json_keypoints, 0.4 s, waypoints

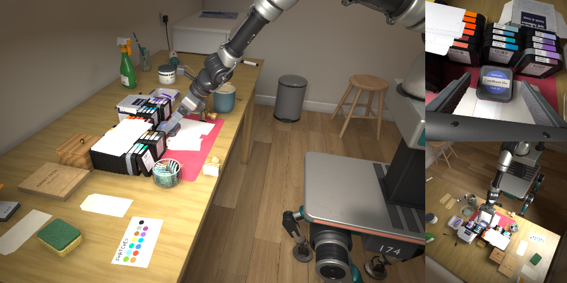R 757 18 36, 62 -3 -79, 2 -100 5, 98. Camera 392 841 542, 21 -81 -55, -97 -26 2
{"arm": {"points": [682.7, 20.6, 130.8, 755.4, 76.6, 33.5, 757.7, -41.3, 39.1]}}

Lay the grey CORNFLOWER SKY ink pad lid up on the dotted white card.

{"arm": {"points": [692.8, 20.0, 116.3, 765.6, 76.0, 19.1, 767.9, -41.9, 24.6]}}
